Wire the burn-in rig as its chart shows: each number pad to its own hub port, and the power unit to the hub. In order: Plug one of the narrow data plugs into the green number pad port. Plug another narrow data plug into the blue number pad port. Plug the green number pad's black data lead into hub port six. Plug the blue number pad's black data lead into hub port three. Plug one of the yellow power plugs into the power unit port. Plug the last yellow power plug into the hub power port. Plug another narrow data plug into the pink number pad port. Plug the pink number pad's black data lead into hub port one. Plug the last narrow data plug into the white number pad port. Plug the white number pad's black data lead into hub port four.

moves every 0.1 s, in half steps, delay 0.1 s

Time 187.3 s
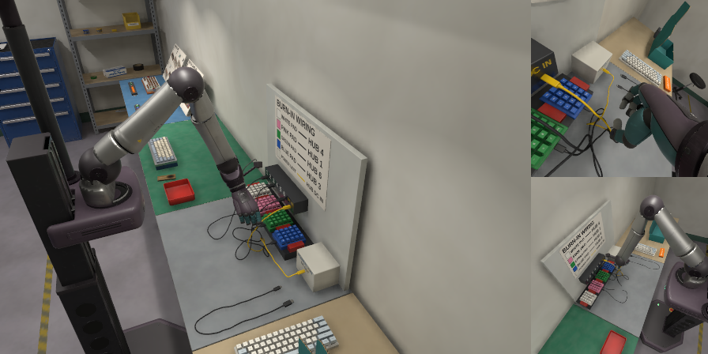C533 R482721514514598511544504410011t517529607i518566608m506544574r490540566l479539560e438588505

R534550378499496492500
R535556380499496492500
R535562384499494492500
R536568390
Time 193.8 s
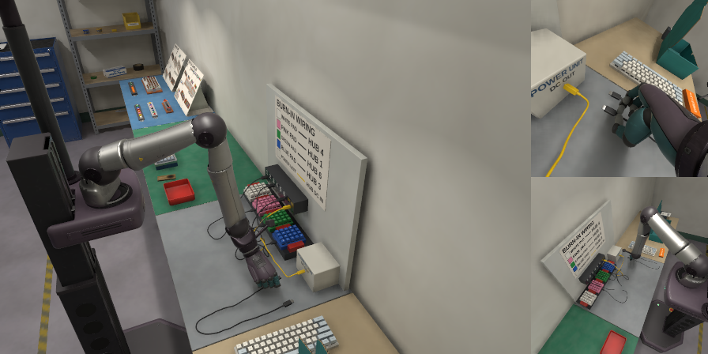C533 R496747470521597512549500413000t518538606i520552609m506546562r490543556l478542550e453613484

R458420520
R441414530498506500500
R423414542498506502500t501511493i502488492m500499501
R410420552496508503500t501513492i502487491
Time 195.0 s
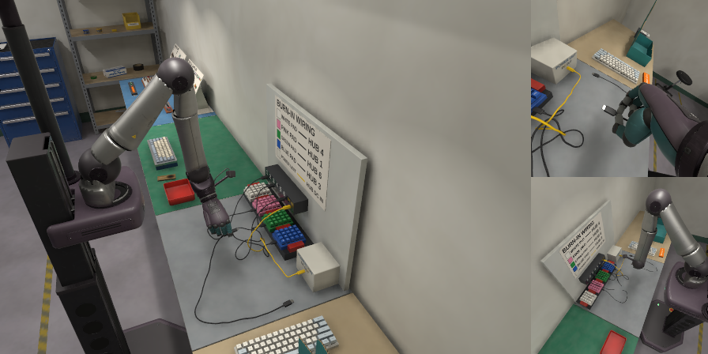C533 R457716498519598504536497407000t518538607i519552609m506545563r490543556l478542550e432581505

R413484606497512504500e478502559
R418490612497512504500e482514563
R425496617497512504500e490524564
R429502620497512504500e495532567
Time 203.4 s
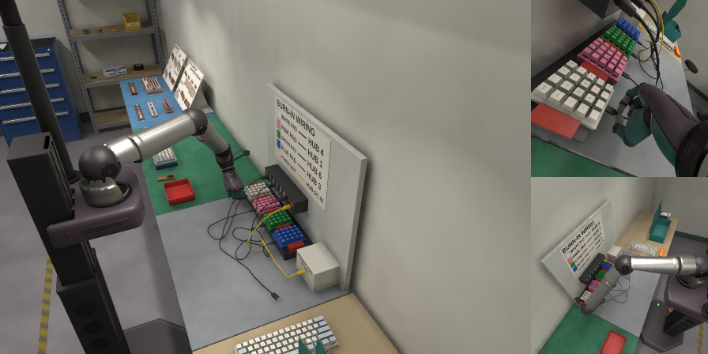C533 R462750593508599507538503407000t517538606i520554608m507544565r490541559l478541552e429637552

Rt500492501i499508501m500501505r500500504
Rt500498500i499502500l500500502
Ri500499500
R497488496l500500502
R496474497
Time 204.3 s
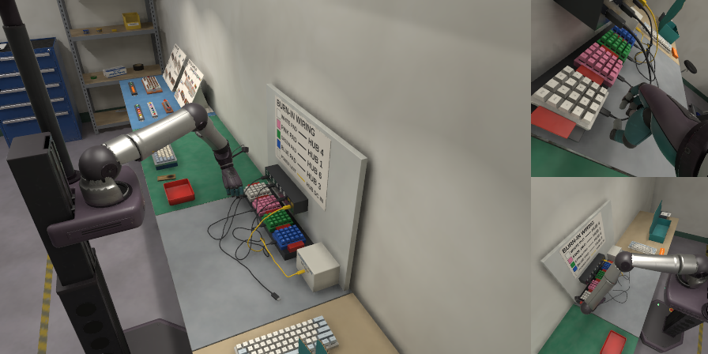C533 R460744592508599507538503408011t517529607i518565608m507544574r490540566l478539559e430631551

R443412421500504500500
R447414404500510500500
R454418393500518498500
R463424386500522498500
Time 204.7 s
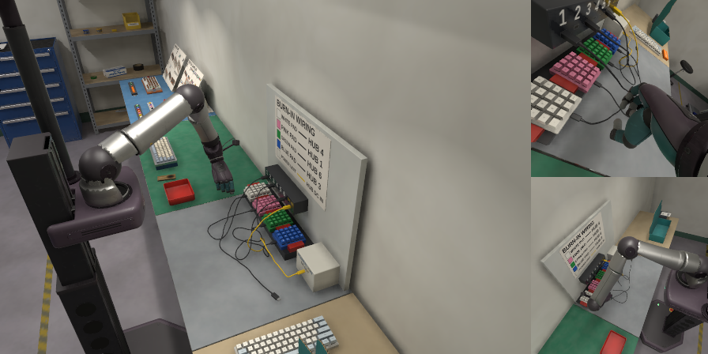C533 R451730581509599507536504407011t517529606i518565608m507544574r490540566l479539560e430612545

R472432381500526498500
R480438376498530498500
R487444371498534498500
R495452368497536496500
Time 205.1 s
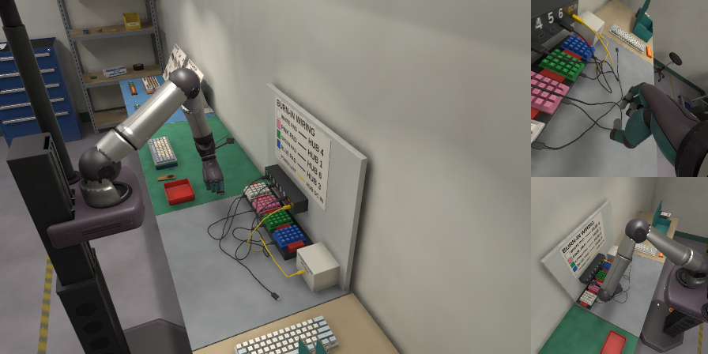C533 R446718562511599506524503403011t517529606i518565608m507544574r490540566l479539560e430596533

R502458365499536496500
R510466363499538496500
R516472363499538496500
R522478364497540496500
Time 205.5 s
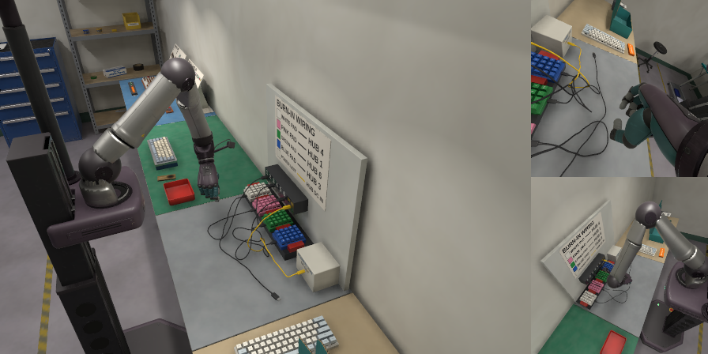C533 R446711540514599503503503400011t517529606i518565608m507544574r490540566l479539560e429585520

R528486363497540496500
R535494364497540496500
R539502368497540496500
R546508371497540496500e517500447
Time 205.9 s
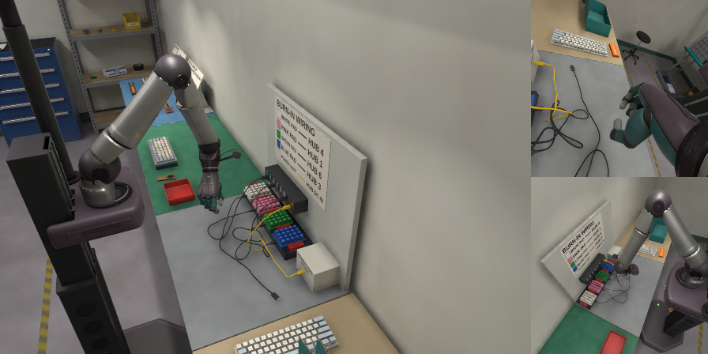C533 R450708518517599499481502402011t517529606i518565608m507544574r490540566l479539560e429580508

R552518374497540496500
R556526376496540497500
R561536381496538497500
R566546386496538497500
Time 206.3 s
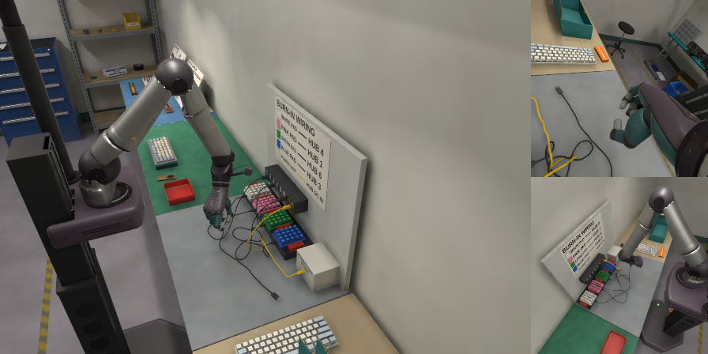C533 R459711497518598493459501409011t517529606i518565608m507544574r490540566l479539560e433581499

R569556396497536496500
R572566406497534496500
R574576420497532496500
R578586431496530497500
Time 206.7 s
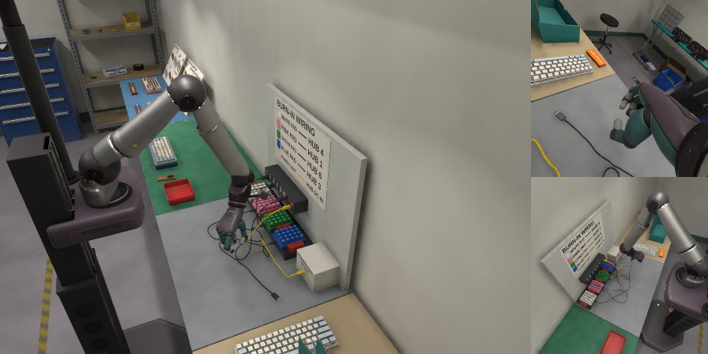C533 R470719479517598488440500420011t517529606i518565608m507544574r490540566l479539560e442591491

R578596445496528497500
R575604460497524496500
R569604475497518496500
R561600490
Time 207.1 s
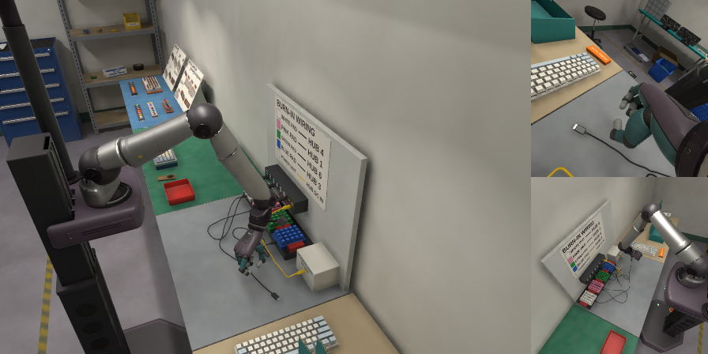C533 R483735468516597483428499431011t517529606i518565608m507544574r490540566l479539560e452609486

R550586499
R539570507
R525548507
R513528504
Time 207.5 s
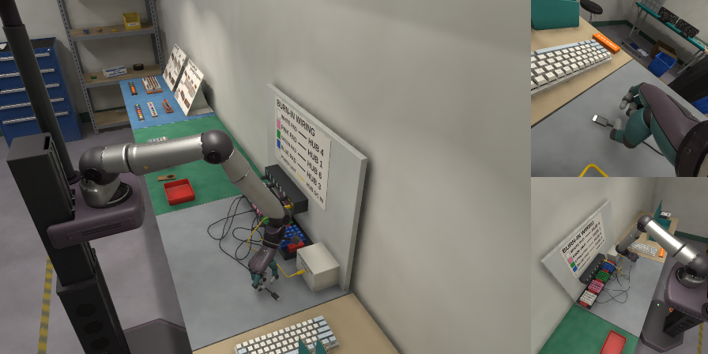C533 R493750467516597481424499435011t517529606i518565608m507544574r490540566l479539560e457628485

hold
hold
hold
R498498500
hold
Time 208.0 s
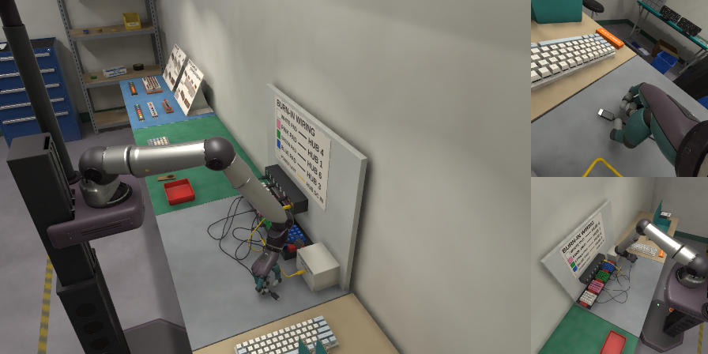C533 R494754467516597481425500434011t517529606i518565608m507544574r490540566l479539560e458632486

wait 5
R498498502
hold
hold
R498510500e501512510
R496522499
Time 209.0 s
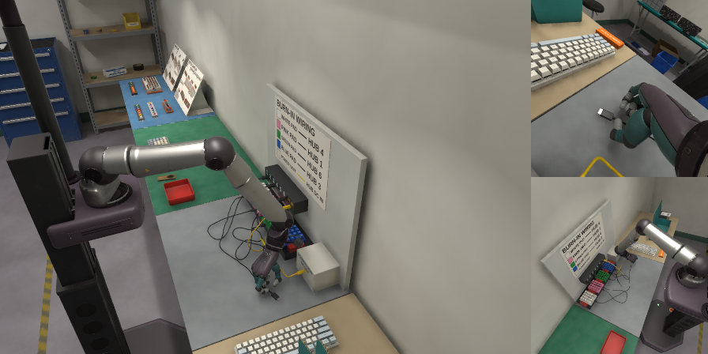C533 R494754468516597481425500434011t517529606i518565608m507544574r490540566l479539560e458632486

R496532499
R496532499
R498526498
R498518498
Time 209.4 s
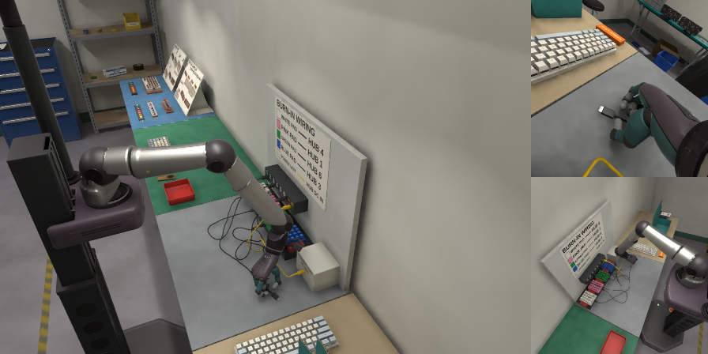C533 R494757468516597481425500434011t517529606i518565608m507544574r490540566l479539560e458635487

R498508500502498500500
hold
hold
hold
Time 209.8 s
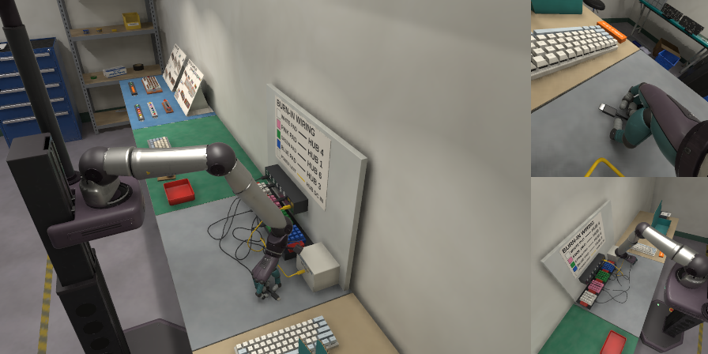C533 R494760468516597482425500434010t517529606i518565608m507544574r490540566l479539560e458637487

Rt500505500i500495500
hold
hold
R498502498i501495500
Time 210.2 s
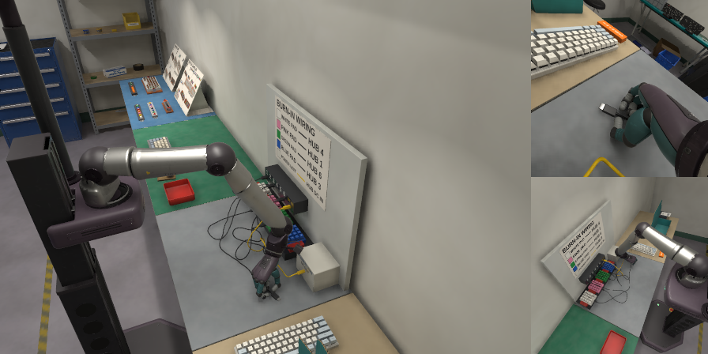C533 R494760468516597482425501434006t518532606i518562608m507544574r490540566l479539560e458637487

Ri501495500
Rt500498500
Rt500496500i500495500
Ri500495500
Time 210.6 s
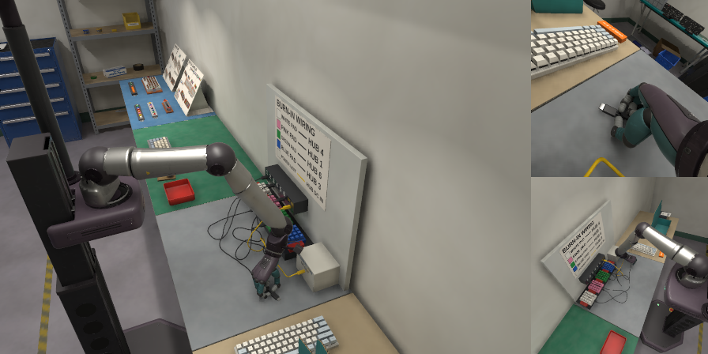C533 R494760468516597482425500434002t518533606i519557608m507544574r490540566l479539560e458637487

hold
R498502500500500500500t500500501i500499500
Rt500508498i501494497m500500499r500500499l500500499
Rt502515494i503488492m500500497r500500497l500500497
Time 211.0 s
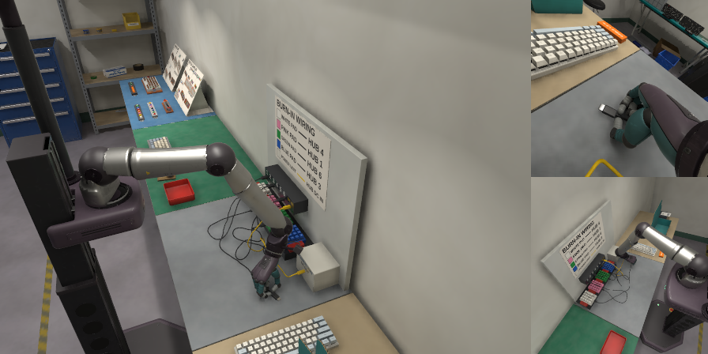C533 R494760468516597482425500434003t518530606i519554608m507544574r490540566l479539560e458637487

R498502500t502520490i504484488
Ri503486491m500500497r500500497
Rt502517490i503485490m500500497r500500497l501501498
Rt502516492i503486491m500500497l501501498
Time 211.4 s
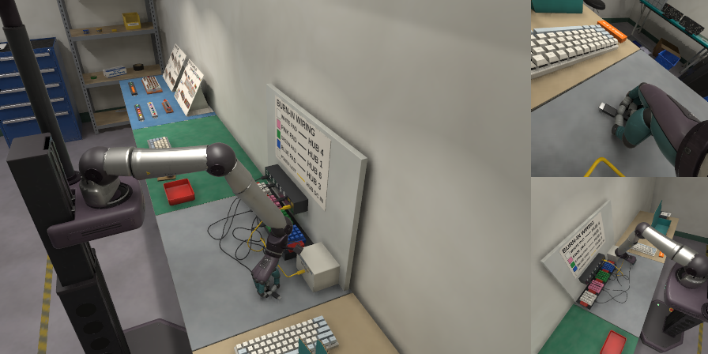C533 R494760468516597482425500434000t518536605i519551606m507544570r490540563l479539557e458638487

Rt502518490i504484489m500500497r500500497l501501498
Rt502518489i504483488m500500497r500500497l500500498
R498500498m500500497l500500498
R498490498t502519488m500500497r500501497l500500498
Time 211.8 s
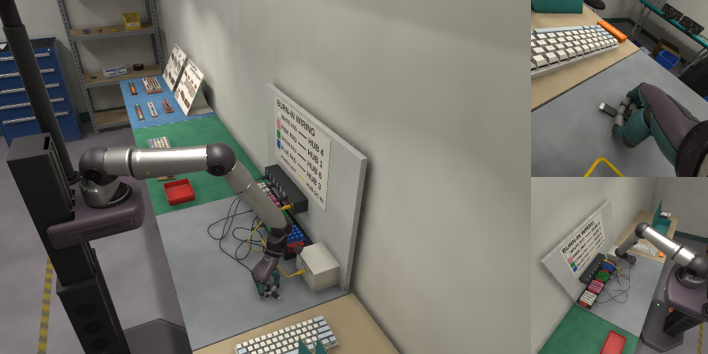C533 R494760468516597482425500434000t518536606i519550607m507544567r490540560l479540554e458637487

R498478498
R498464498t502518489i504484488m500501498l500501498
R498454500t502514492i503487491m500501498r499501498
R498454500t501510495i502491494
